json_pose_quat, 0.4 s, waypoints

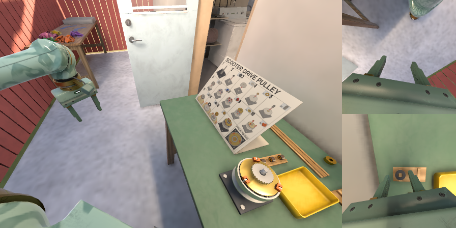R 489 -546 61, -18 -17 -97, -68 73 -1, 49. L 371 450 182, 0 0 -100, -94 34 0, 67. Base. Camera 149 29 521, 67 25 -70, 35 -94 0
{"right": {"position": [0.489, -0.546, 0.061], "rotation": [0.115, 0.363, -0.923, 0.048], "gripper": 0.049}, "left": {"position": [0.371, 0.450, 0.182], "rotation": [0.002, -0.573, 0.820, 0.000], "gripper": 0.067}, "base": [0.000, 0.000, 0.000]}

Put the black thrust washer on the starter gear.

{"right": {"position": [0.488, -0.547, 0.038]}}
